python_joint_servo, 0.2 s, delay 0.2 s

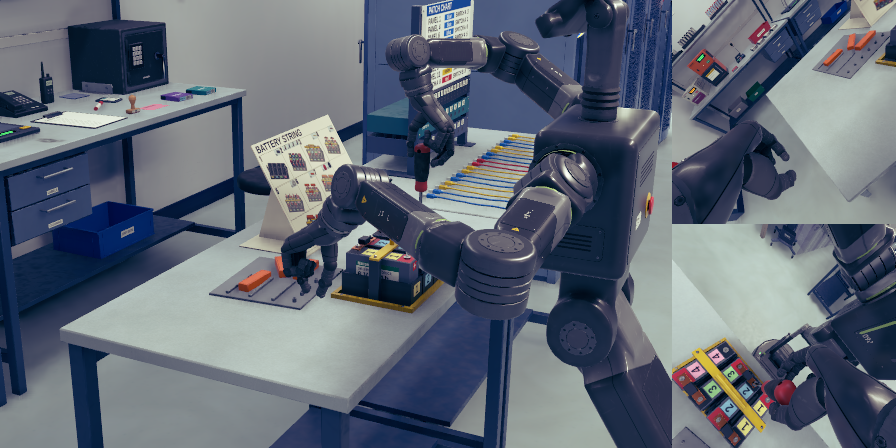R joints 116 36 -96 100 127 -107 -128, 376 -159 308, 30 8 -95, -92 -25 -31, 38, tips 15 20 124, 24 73 126, 6 73 125, -10 40 66, -21 39 60. L joints 134 96 -127 128 75 -65 26, 366 371 201, 0 0 -100, -99 17 0, 6, tips 16 -32 124, 16 -62 126, 6 -43 74, -10 -40 66, -22 -39 59. Torso joints 375. Base. Camera -306 1658 792, 42 -85 -31, -90 -44 0
right.servo_j([2.019, 0.627, -1.682, 1.753, 2.209, -1.863, -2.236])
right.gripper.move(0.038)
right.move_thumb(0.015, 0.020, 0.124)
right.move_index(0.024, 0.073, 0.126)
right.move_middle(0.006, 0.073, 0.125)
right.move_ring(-0.010, 0.040, 0.066)
right.move_little(-0.021, 0.039, 0.060)
left.servo_j([2.341, 1.681, -2.214, 2.236, 1.316, -1.126, 0.459])
left.gripper.move(0.006)
left.move_thumb(0.016, -0.032, 0.124)
left.move_index(0.016, -0.062, 0.126)
left.move_middle(0.006, -0.043, 0.074)
left.move_ring(-0.010, -0.040, 0.066)
left.move_little(-0.022, -0.039, 0.059)
torso.move(0.375)
base.move(0.000, 0.000, 0.000)

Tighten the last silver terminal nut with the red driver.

right.servo_j([2.042, 0.641, -1.724, 1.737, 2.262, -1.775, -1.973])
right.gripper.move(0.016)
right.move_thumb(0.015, 0.025, 0.124)
right.move_index(0.024, 0.068, 0.126)
right.move_middle(0.006, 0.069, 0.125)
right.move_ring(-0.010, 0.041, 0.066)
left.servo_j([2.341, 1.681, -2.213, 2.235, 1.317, -1.126, 0.458])
left.move_thumb(0.015, -0.032, 0.124)
left.move_little(-0.021, -0.039, 0.059)
